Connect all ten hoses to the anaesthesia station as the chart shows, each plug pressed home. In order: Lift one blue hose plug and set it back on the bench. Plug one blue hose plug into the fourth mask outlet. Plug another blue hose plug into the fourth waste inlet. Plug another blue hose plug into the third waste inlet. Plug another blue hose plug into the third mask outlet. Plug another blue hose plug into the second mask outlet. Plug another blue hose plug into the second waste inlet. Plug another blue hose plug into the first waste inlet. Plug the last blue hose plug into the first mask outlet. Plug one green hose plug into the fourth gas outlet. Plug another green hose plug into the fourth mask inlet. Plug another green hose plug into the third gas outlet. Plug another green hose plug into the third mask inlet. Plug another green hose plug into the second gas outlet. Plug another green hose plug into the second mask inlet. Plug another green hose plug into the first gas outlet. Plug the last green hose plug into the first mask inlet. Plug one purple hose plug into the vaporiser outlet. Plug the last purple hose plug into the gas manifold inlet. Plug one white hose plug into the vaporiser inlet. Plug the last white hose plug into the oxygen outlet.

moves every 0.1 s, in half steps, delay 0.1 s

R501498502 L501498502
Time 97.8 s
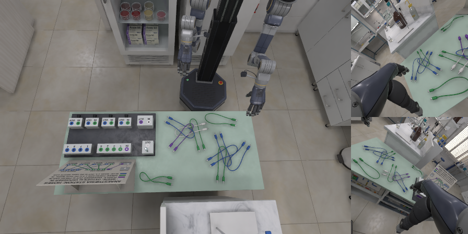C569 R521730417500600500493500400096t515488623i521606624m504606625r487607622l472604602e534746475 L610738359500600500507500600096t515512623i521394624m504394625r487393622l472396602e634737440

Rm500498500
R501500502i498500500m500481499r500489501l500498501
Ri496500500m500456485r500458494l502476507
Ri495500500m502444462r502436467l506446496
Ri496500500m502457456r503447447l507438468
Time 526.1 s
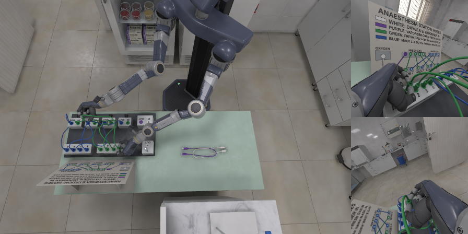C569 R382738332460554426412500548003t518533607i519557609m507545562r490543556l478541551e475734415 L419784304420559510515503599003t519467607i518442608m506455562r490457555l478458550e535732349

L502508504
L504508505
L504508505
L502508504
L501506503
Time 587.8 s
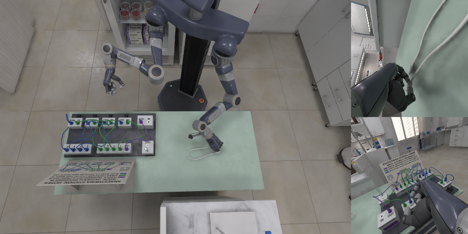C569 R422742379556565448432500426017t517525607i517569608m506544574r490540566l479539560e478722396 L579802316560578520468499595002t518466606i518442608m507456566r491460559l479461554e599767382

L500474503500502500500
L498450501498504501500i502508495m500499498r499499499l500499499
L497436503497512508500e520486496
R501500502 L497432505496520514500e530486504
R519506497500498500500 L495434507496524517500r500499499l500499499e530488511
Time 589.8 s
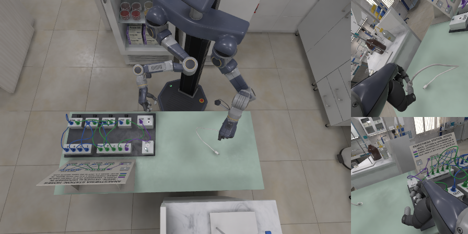C569 R476763363568563462451500413017t517525607i517569608m506544574r490540566l479539560e527728417 L572749318511599494549500587003t518466606i518442608m507455563r490457556l478458551e618752383

R571526481500492500500e538490541 L491450505510526515500e513458478
R572526480500492500500e532494541 L491450505510528515500e521450485
R574526482500490500500e528498539 L492452507512526514500e522448486
R572526480500490500500e524500534 L492454507512524514500e518448487
R572526480499492498500e520500533 L492456507513524512500e514448485
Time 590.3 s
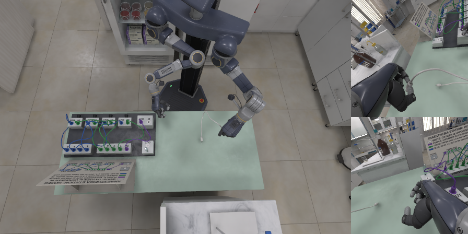C569 R496770357571563468459500409017t517525607i517569608m506544574r490540566l479539560e537726429 L569736320496600505570499572003t518466606i518442608m507455563r490457556l478458551e622740377

R571528481499492498500e518500530 L494454505513524512500e510446484
R571528481500492500500e514502525 L494456505511522509500e508450488
R572526480500492500500e511502522 L494460505508516506500e508450491
R572526480500490500500e508502519 L495466504505508503500e509460495
R571526481500490500500e506504516 L497474503e510468499
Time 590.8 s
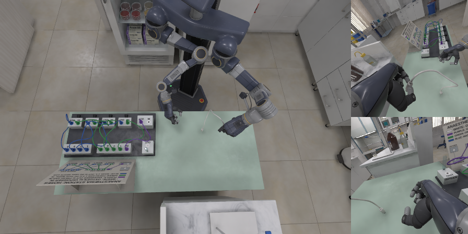C569 R517778350574562474467500406017t517525607i517569608m506544574r490540566l479539560e542727437 L567724321489598517583499556003t518466606i518442608m507455563r490457556l478458551e625726373

R571526481499492498500e505506512 L500484503e507480505
R571528481499492498500e503506510 L500492503e507488505
R571530481498494501500e501508507 L500504503e505498506
R567530482498494501500e500510506 L500514503
R552526490e498512504 L498520504
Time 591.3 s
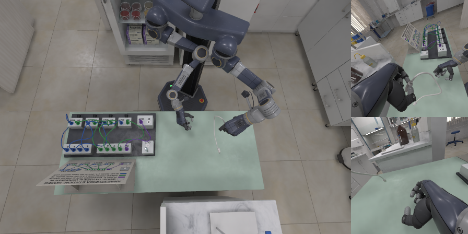C569 R537787344576562481475500403017t517525607i517569608m506544574r490540566l479539560e543729439 L567721321489598518584499555003t518466606i518442608m507455563r490457556l478458551e627720374

R532522494e498508501 L498522504
R516512500 L500514503498500501500
hold
L497498503500500500500
hold
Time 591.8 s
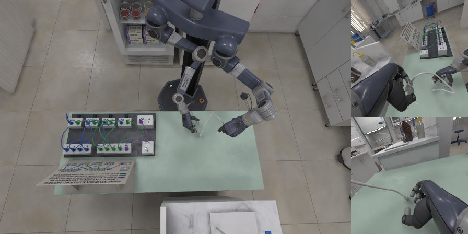C569 R545792342576562482477500403017t517525607i517569608m506544574r490540566l479539560e542730440 L568726321488598518584500555003t518466606i518442608m507455563r490457556l478458551e627724376

hold
L500498503
hold
hold
hold
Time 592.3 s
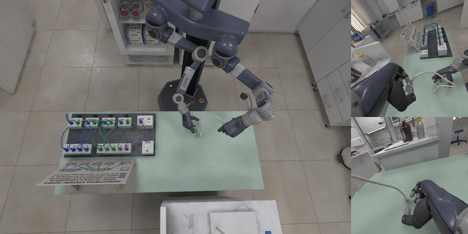C569 R545792342576562482477500403017t517525607i517569608m506544574r490540566l479539560e542730440 L567726321488598518584500555003t518466606i518442608m507455563r490457556l478458551e627724375

hold
Lt500493497i502508495
hold
hold
hold
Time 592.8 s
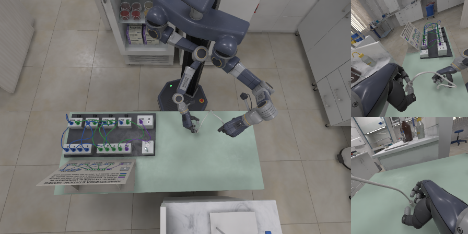C569 R545792342576562482477500403017t517525607i517569608m506544574r490540566l479539560e542730440 L567726321488598518584500555003t518466606i519442608m507455563r490457556l478458551e627724375

hold
hold
hold
hold
hold
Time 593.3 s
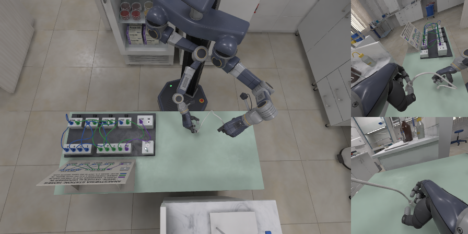C569 R545792342576562482477500403017t517525607i517569608m506544574r490540566l479539560e542730440 L567726321488598518584500555003t518466606i519442608m507455563r490457556l478458551e627724375

hold
R498500501
R493512495495500510500
R490528488493500519500
R500538482491500521500
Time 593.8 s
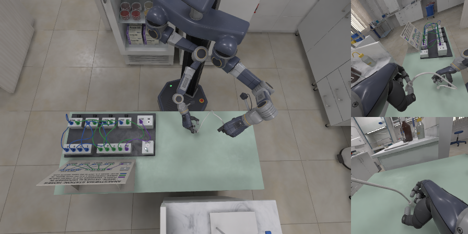C569 R545793342574564481477498403017t517525607i517569608m506544574r490540566l479539560e542731440 L567726321488598518584500555003t518466606i519442608m507455563r490457556l478458551e627724375

R511536480492500518500
R515526487496500511500
R513512494
R507502499
hold
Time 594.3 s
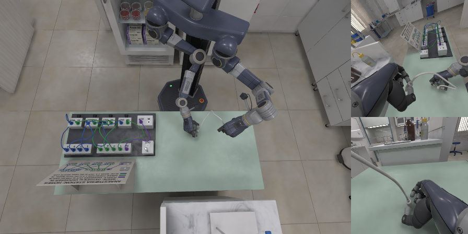C569 R547801337566572478478491403017t517525607i517569608m506544574r490540566l479539560e540737440 L567726321488598518584500555003t518466606i519442608m507455563r490457556l478458551e627724375

R500498503
hold
Rt500505499i500496500
Ri500495500
R498498504t500505500
Ri501495500
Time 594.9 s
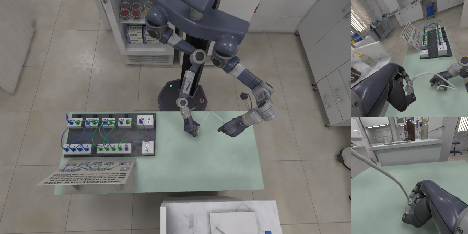C569 R547801337566572478478491403011t517529606i517565608m506544574r490540566l479539560e540737440 L567726321488598518584500555003t518466606i519442608m507455563r490457556l478458551e627724375

Ri501495500
Rt500501500i501495500
Rt500502500i500495500
R498498501t500503500i500495500
Ri500499500
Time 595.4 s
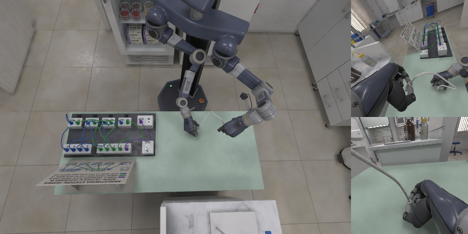C569 R547801337566572478478491403005t517531607i518559608m506544574r490540566l479539560e540737441 L567726321488598518584500555003t518466606i519442608m507455563r490457556l478458551e627724375

Rt500502498i500497498m500500499l500500499
Rt501505496i501494496m500500497r500500497l500500497
Rt501507496i502492495l501500497
Rm500500497r500500497
Rt500507497i502490495m500500497r500500497l501501497
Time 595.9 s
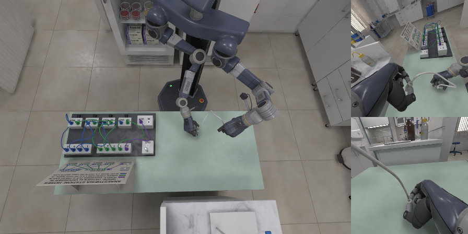C569 R547801337566572478478491403003t518533605i518559608m507544572r490540563l479539557e540737441 L567726321488598518584500555003t518466606i519442608m507455563r490457556l478458551e627724375

Rm500500497
Rt501509496i502489494m500500497r500500497
Rt501514493i503484490m500500497r500500497l500500498 Le516476515
Rt501515492i503483489m500500497l500500498 Le530446529
Rt501516492i502482488m500500497r500501498l500500498 Le530436532
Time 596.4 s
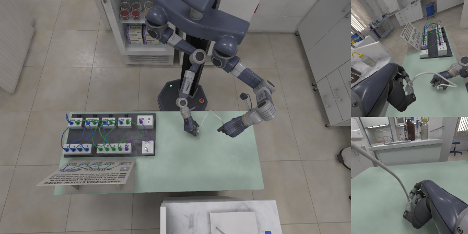C569 R547801337566572478478491403002t518534606i519558609m507544567r490540559l479540554e540737441 L567726321489598518584500555003t518466606i519442608m507455563r490457556l478458551e629721376

Rt502516492i503482488m500500497r500501498l500501498e500500500 Lt500494497e523436530
Le519436531
Le513432531
Rm500501499r499501499l500501499 Le505430525
Lt500493497e501440523
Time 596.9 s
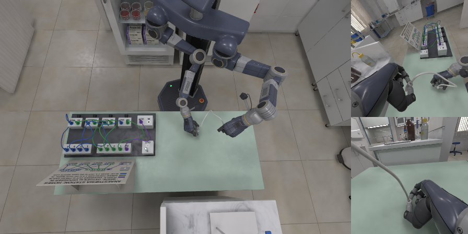C569 R547801337566572478478491403002t517534606i519558609m507544564r490541557l478541551e540737441 L567726321489598518584500555003t518466606i519442608m507455563r490457556l478458551e635702385

Re493526514
Ri503482487r500502499e487550525
R500500503e481558527
Re477558525
Re471554522
